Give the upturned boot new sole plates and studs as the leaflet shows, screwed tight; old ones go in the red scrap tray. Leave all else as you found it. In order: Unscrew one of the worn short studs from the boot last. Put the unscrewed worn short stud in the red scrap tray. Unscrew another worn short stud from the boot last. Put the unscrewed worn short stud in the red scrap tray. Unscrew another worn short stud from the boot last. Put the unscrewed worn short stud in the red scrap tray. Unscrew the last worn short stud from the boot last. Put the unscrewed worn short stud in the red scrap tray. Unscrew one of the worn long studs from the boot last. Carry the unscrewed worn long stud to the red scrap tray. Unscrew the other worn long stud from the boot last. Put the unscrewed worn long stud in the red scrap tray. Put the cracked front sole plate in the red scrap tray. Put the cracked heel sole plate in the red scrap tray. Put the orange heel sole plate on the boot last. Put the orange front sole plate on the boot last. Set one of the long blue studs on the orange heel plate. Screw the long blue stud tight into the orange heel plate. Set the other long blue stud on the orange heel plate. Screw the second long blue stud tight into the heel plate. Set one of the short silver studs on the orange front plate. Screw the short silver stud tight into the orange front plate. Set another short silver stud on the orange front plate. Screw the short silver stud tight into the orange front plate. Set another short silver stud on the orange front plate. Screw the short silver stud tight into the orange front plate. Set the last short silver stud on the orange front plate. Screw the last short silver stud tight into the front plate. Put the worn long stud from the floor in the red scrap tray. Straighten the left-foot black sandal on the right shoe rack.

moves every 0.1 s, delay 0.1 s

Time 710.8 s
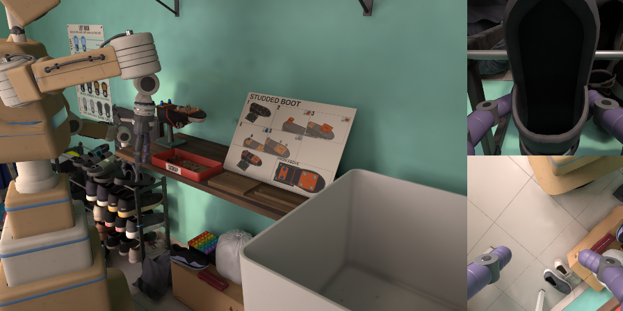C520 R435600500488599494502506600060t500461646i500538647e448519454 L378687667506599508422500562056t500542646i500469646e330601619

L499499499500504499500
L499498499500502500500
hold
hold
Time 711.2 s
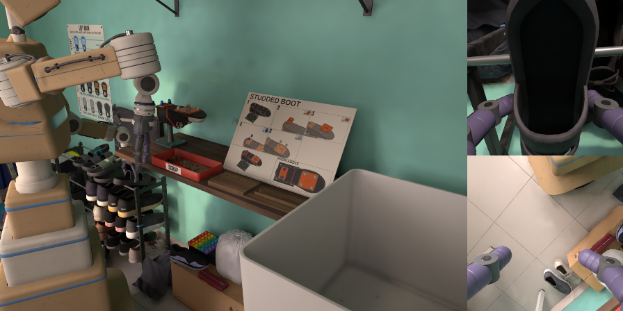C520 R435600500488599494502506600060t500461646i500538647e448519454 L377687667507599508427500568054t500541646i500470646e329601620

hold
Lt500478495i500528490
Lt500471493i500537485
L499497498t500471492i500538484
L497497497t500470492i500540483
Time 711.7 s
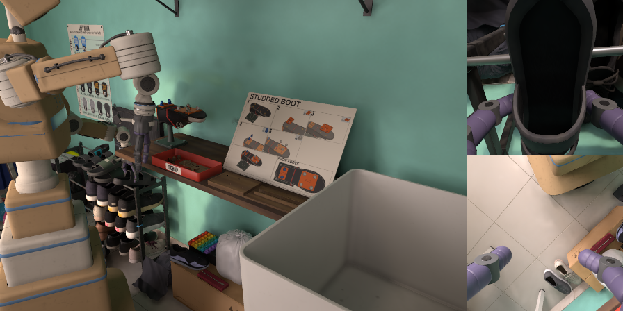C520 R435600500488599494502506600060t500461646i500538647e448519454 L377687667507599507427500568052t500539646i500471646e330601620

L495496494
L494495492501500499500
L493495491503500497500
L492496491504500496500
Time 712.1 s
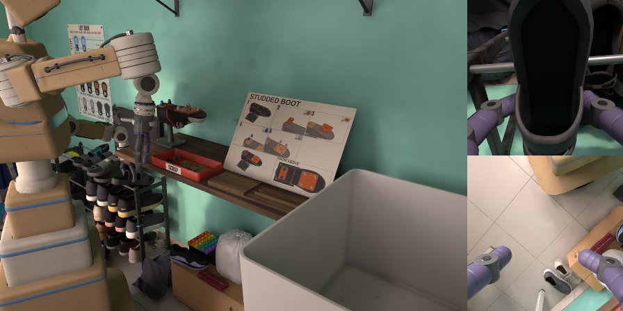C520 R435600500488599494502506600060t500461646i500538647e448519454 L375686665508599508427500568047t500537646i500473646e327603618

L493496492506500495500
L494496493508500493500e477506481
L495496495510500491500
L497497497511500491500
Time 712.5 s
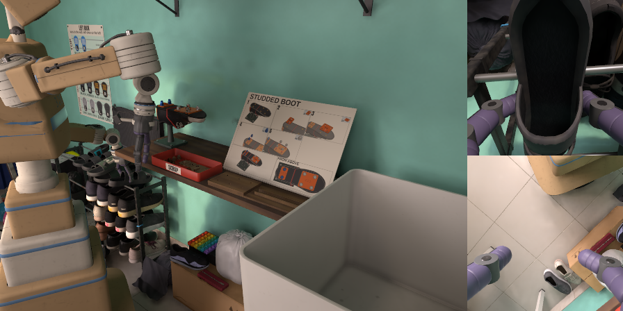C520 R435600500488599494502506600060t500461646i500538647e448519454 L373685662516597518427500568046t500537646i500474646e317605610

L498497497511500491500
L499497497511500490500
L499497498510500491500
L498497498508500493500
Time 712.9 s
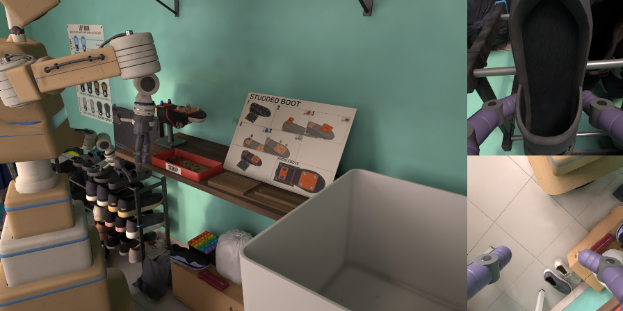C520 R435600500488599494502506600060t500461646i500538647e448519454 L373684661529590532427499568046t500537646i500474646e307606605

L498498499505500495500
L499498499503500497500
hold
hold
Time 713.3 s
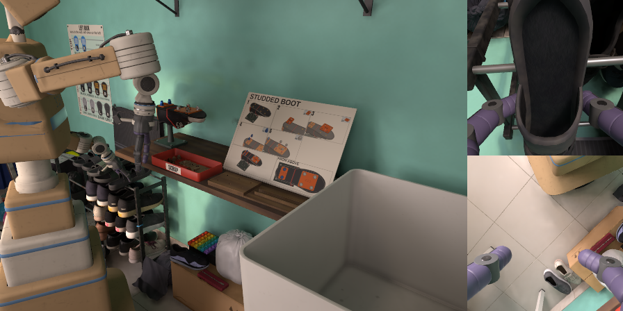C520 R435600500488599494502506600060t500461646i500538647e448519454 L372684661534586538427499568046t500537646i500474646e303605602

hold
L501498502
L504498505
L507499509
L510500512
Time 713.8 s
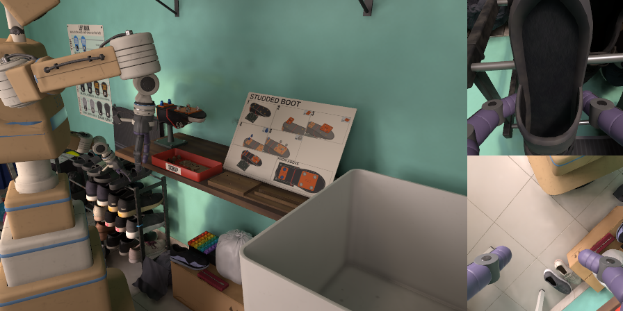C520 R435600500488599494502506600060t500461646i500538647e448519454 L373684662535586538427499568046t500537646i500474646e304605603

L512499514
L511499513500500501500
L509500510499500502500
L506501506498500502500
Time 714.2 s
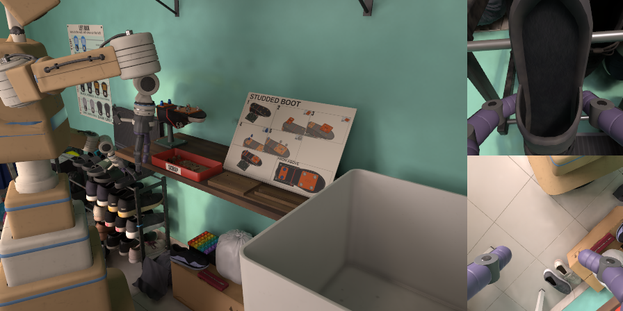C520 R435600500488599494502506600060t500461646i500538647e448519454 L378685668534586538427499568046t500537646i500474646e310605607

L503501504497500502500
L501501502497500503500
L500502501497500503500
L500501500498500502500
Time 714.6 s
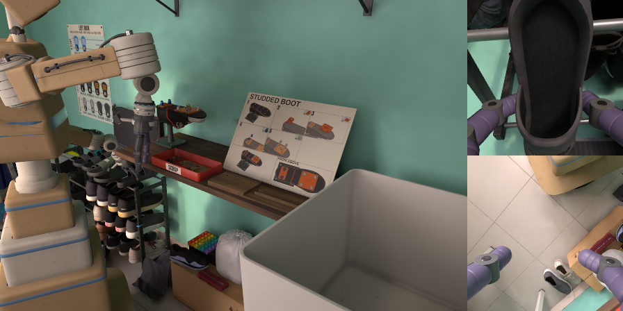C520 R435600500488599494502506600060t500461646i500538647e448519454 L380686670531588535427499568046t500537646i500474646e314605611

hold
L500498499499500500500
hold
hold
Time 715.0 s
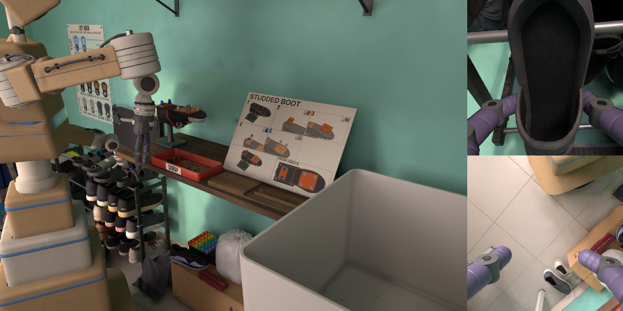C520 R435600500488599494502506600060t500461646i500538647e448519454 L380687670529590533427499568046t500537646i500474646e316605612

Lt500479495i500528489
L499499500t500493499i500510498
Lt500501500i500499500
Lt500503500i500497500
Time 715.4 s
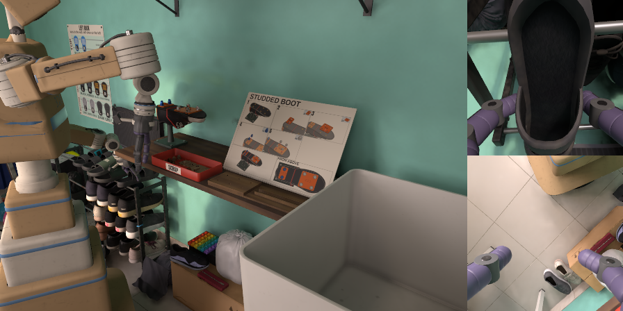C520 R435600500488599494502506600060t500461646i500538647e448519454 L380687670529590532427500568046t500537646i500474646e316605612

Lt500504500i500496500
Lt500516500i500479500
Lt500522500i500471499
Lt500513500i500480500
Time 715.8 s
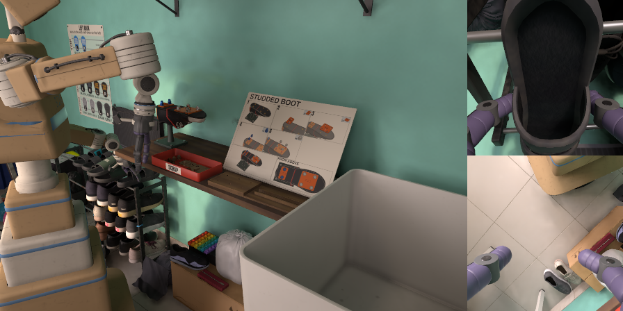C520 R435600500488599494502506600060t500461646i500538647e448519454 L380687670529590532427500568062t500545646i500466647e316605612

Lt500500499i500492500
Lt500494500i500501500
hold
hold
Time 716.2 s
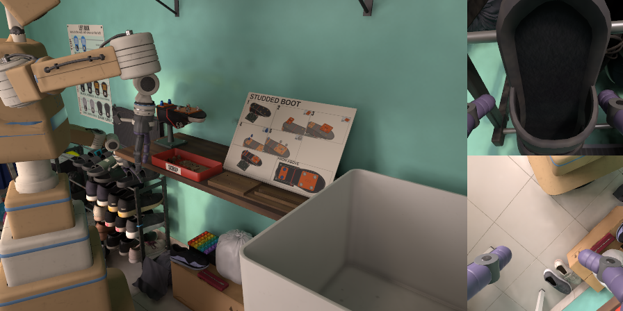C520 R435600500488599494502506600060t500461646i500538647e448519454 L380687670529590532427499568093t500556646i500446647e316605612

hold
L499499500
hold
hold
L499498500
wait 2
L499499500
hold
L499498500
L499498500
hold
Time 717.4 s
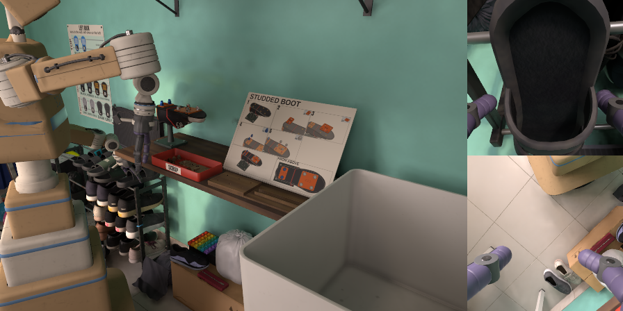C520 R435600500488599494502506600060t500461646i500538647e448519454 L380687671529590532427499568089t500553646i500448647e316605612

hold
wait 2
Le495495513
Le490491523
Le491489526
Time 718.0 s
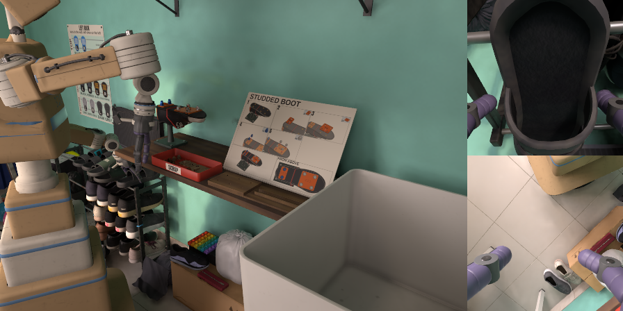C520 R435600500488599494502506600060t500461646i500538647e448519454 L380687671529590532427499568089t500553646i500448647e315604614

Le494488525
Le497487525
Le499486525
Le501486524
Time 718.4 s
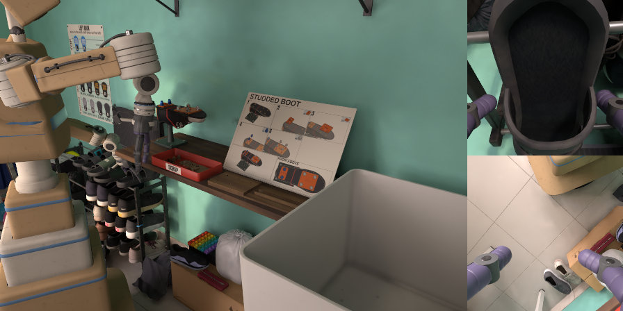C520 R435600500488599494502506600060t500461646i500538647e448519454 L380687671529590533427499568089t500553646i500448647e311599625

Le503485523
Le505485521
Le507485520
Le509485519
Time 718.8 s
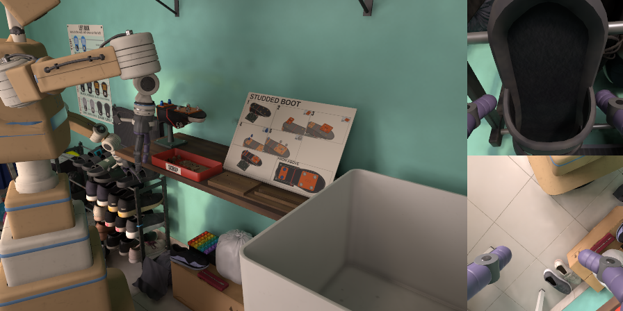C520 R435600500488599494502506600060t500461646i500538647e448519454 L380687671529590532427499568089t500553646i500448647e312593634

L499496498e507486516
L496489496e498488512
L493480493499500501500
L490470489498500502500
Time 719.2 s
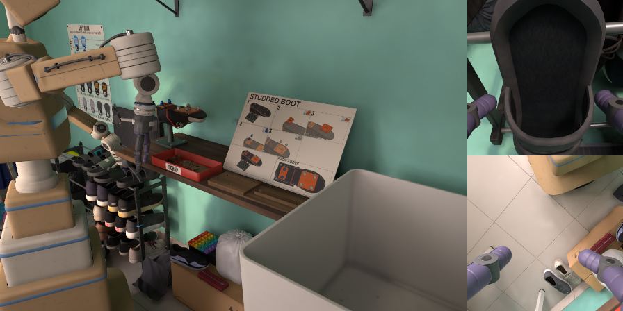C520 R435600500488599494502506600060t500461646i500538647e448519454 L379687670529590532427499568089t500553646i500448647e313587641

L488464486497500502500
L487461484497500502500
L485462482497500502500
L483463480497500502500
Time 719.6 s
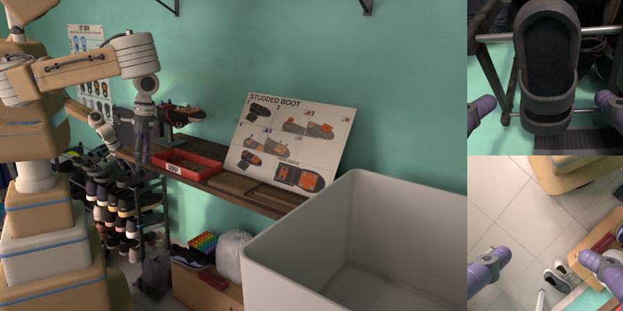C520 R434600500488599494502506600060t500461646i500538647e448519454 L375674666527591530426500568089t500553646i500448647e305579647

L482465478497500502500
L482466478498500502500
L481466478498499502500
L481466478497499503500
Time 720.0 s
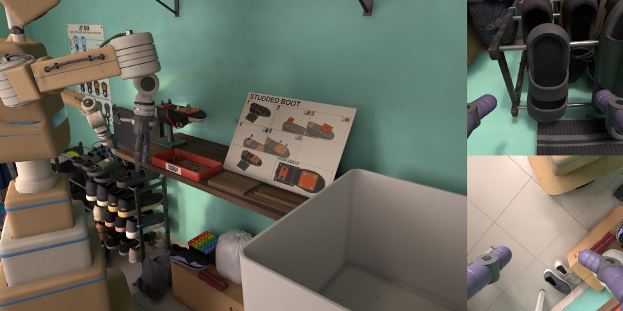C520 R435600500488599494502506600060t500461646i500538647e448519454 L367659657525593527426500567089t500553646i500448647e299569651

L483470480497500503500
L486475484498500502500
L490481488498500501500
L495490494
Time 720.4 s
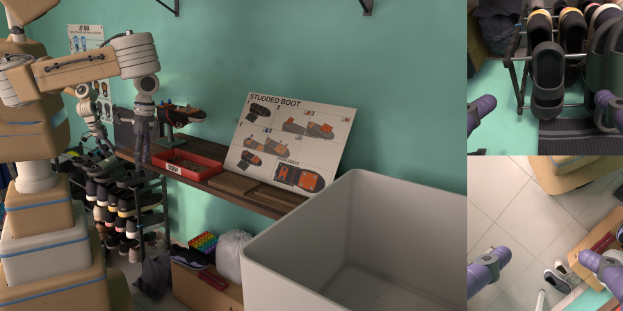C520 R435600500488599494502506600060t500461646i500538647e448519454 L360646648522595524426500567089t500553646i500448647e297561655

L498496498
hold
hold
hold
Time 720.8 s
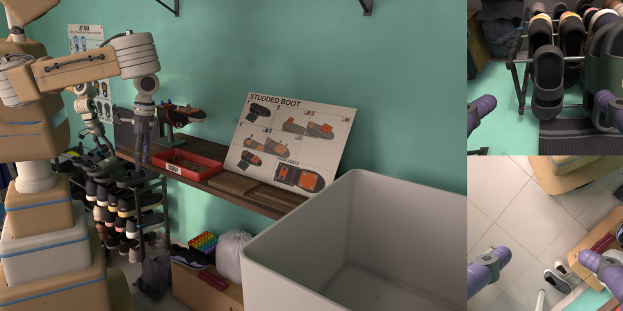C520 R435600500488599494502506600060t500461646i500538647e448519454 L358643646521595523426501567089t500553646i500448647e297559655

hold
hold
hold
hold
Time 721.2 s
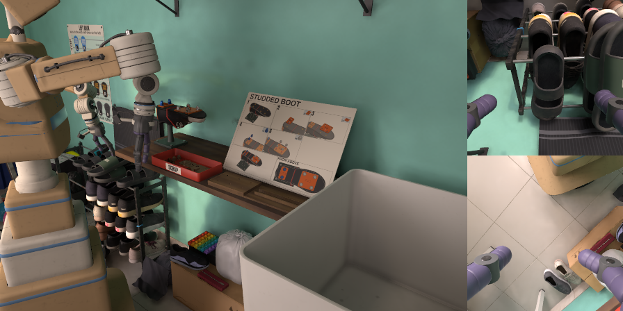C520 R435600500488599494502506600060t500461646i500538647e448519454 L358643646521595523426501567089t500553646i500448647e298559655

hold
hold
hold
hold
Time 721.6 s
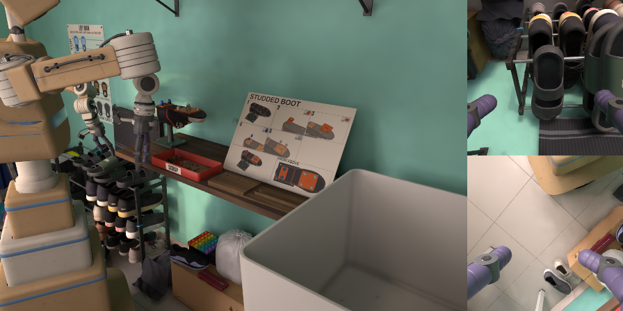C520 R435600500488599494502506600060t500461646i500538647e448519454 L358643646521595523426501567089t500553646i500448647e298559655

done
